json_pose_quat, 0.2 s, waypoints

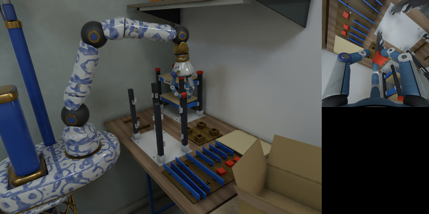R 497 -183 298, 5 -3 -100, 0 100 -3, 30, tips 0 -23 146, 20 12 146, -21 12 147. Base. Camera -74 -931 649, 47 79 -40, 84 -53 -7
{"arm": {"position": [0.497, -0.183, 0.298], "rotation": [0.024, 0.000, 1.000, -0.017], "gripper": 0.030, "thumb": [0.000, -0.023, 0.146], "index": [0.020, 0.012, 0.146], "middle": [-0.021, 0.012, 0.147]}, "base": [0.000, 0.000, 0.000]}

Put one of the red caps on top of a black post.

{"arm": {"position": [0.496, -0.182, 0.294], "rotation": [0.001, 0.000, 1.000, 0.006], "gripper": 0.016, "index": [0.014, 0.011, 0.144], "middle": [-0.015, 0.011, 0.145]}}
